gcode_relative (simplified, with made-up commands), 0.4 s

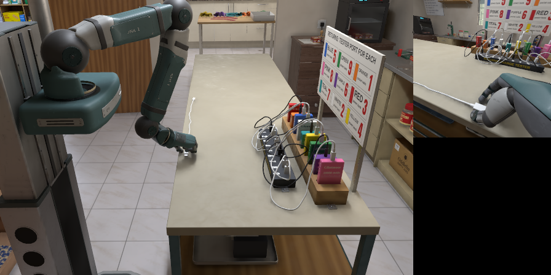R 337 253 14, 0 58 -82, 100 -1 0, 13, tips 16 27 124, 15 67 125, 6 43 74. Base. Camera 421 -872 639, -1 89 -45, 100 0 -1

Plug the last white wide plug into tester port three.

G91 G1 X-0.6 Y1.7 Z-1.4 A0.0 B0.0 C0.0 S8.2
M100 (thumb) -0.1 4.1 0.2
M100 (index) 0.1 -3.9 0.5
